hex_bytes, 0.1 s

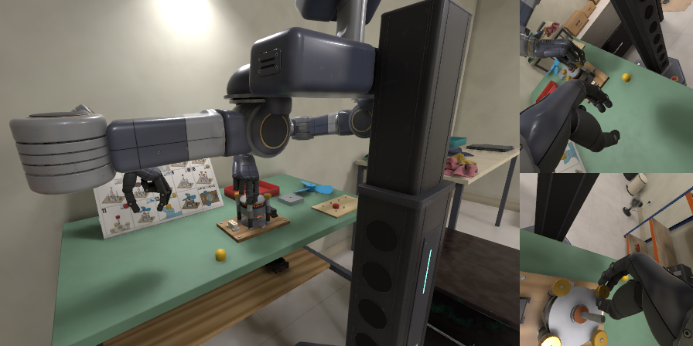R -37 272 716, -7 99 9, 23 11 -97, 16, tips 14 31 124, 24 62 125, 7 61 125, -10 40 62, -21 39 56. L -286 235 576, 0 100 0, -96 0 -28, 40, tips 15 -19 124, 24 -74 125, 7 -74 125, -10 -40 66, -22 -39 59. Base. Camera 388, 0 26 97, 100 2 0

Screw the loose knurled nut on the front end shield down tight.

7FE80080581F83CA86FDB80080080080280D8038008008008017FF7ED80B8077F1800800800800800800958800800800800800800800800800800800800800800800800800800
